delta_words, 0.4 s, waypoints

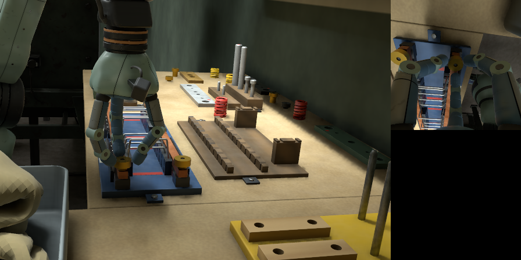R -90 239 637, 0 100 0, -99 0 16, 29, tips 0 -22 147, 19 11 146, -20 11 147. Base. Camera 304, 2 30 96, 100 -7 0

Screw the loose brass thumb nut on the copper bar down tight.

R up 4 ccw 52 open 1t500501500i500500500m500500500 B500500500
